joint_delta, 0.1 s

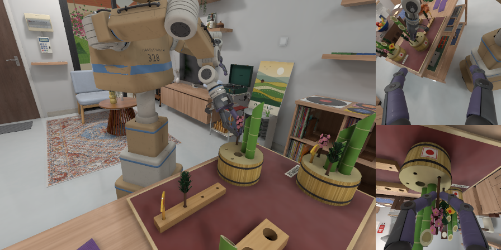R joints 101 4 -125 94 -73 -27 118, 506 -206 148, 57 -29 -77, 43 90 -2, 2, tips 0 -10 146, 0 9 146. L joints 61 58 -44 130 -67 13 144, 331 143 287, 11 -75 -65, -93 15 -33, 126, tips 0 75 146, 0 -74 147. Torso joints 555. Base. Camera 525 -825 421, -30 87 -39, 95 33 2

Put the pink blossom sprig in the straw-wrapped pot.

R478496491484513484495498t500505498i500493497
